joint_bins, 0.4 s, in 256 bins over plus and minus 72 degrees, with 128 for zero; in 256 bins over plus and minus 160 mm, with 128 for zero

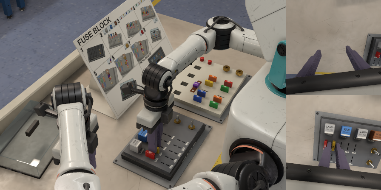R joints 86 2 -87 94 -93 93 84, 372 68 41, 0 0 -100, 13 -99 0, 15. L joints 136 67 -125 113 -71 91 60, 391 334 146, 0 -1 -100, 32 -95 0, 80. Torso joints 298. Base. Camera -100 726 953, 46 -59 -66, -79 -62 0

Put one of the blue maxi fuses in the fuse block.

136 135 136 134 137 136 127 39 128 128 128 128 128 128 128 160 128 128 128 128
